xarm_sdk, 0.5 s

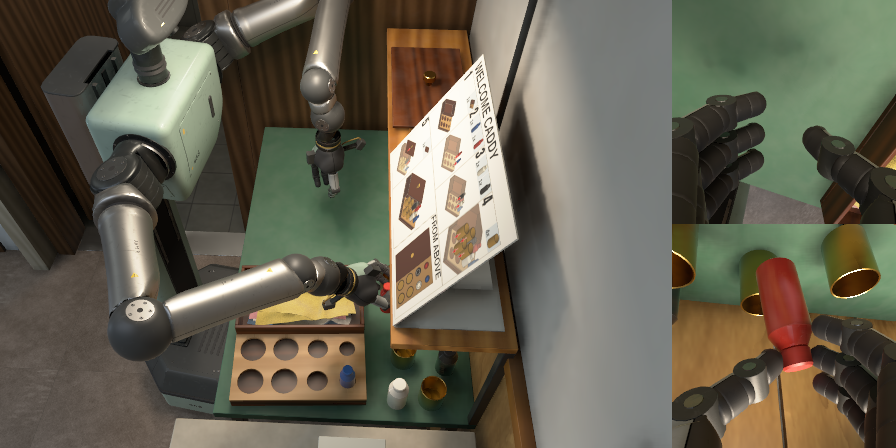R 605 -209 964, 55 43 -72, -57 82 6, 16, tips 0 -9 144, 23 27 147, 0 25 148, -23 28 147. L 414 65 972, 0 0 -100, 50 -87 0, 26, tips 0 22 145, 23 -21 147, 0 -21 147, -23 -21 146. Base. Camera 632 -901 2065, -13 61 -78, 98 20 0
right.set_servo_cartesian([605.3, -209.1, 963.8, 175.5, 43.7, -148.4])
right.set_gripper_position(111)
right.move_thumb(0.0, -8.9, 144.3)
right.move_index(23.0, 27.4, 146.9)
right.move_middle(0.0, 25.2, 148.2)
right.move_ring(-23.0, 27.6, 146.9)
left.set_servo_cartesian([413.5, 65.2, 972.4, 179.9, 0.1, 29.8])
left.set_gripper_position(173)
left.move_thumb(0.0, 22.3, 144.9)
left.move_index(23.0, -21.0, 146.6)
left.move_middle(0.0, -21.1, 146.5)
left.move_ring(-23.0, -21.0, 146.5)
base.move(0.0, 0.0, 0.0)

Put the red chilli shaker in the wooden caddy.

right.set_servo_cartesian([580.6, -259.1, 964.2, 175.3, 43.7, -142.3])
right.set_gripper_position(11)
right.move_thumb(0.0, 1.8, 139.2)
right.move_index(23.0, 27.3, 146.9)
right.move_middle(0.0, 10.4, 144.1)
right.move_ring(-23.0, 27.5, 147.0)
left.set_servo_cartesian([413.6, 65.5, 972.4, 179.8, 0.1, 29.8])
left.set_gripper_position(176)
left.move_thumb(0.0, 22.6, 144.9)
left.move_index(23.0, -20.9, 146.9)
left.move_middle(0.0, -21.4, 146.6)
left.move_ring(-23.0, -21.1, 146.4)
base.move(0.0, 0.1, 0.0)
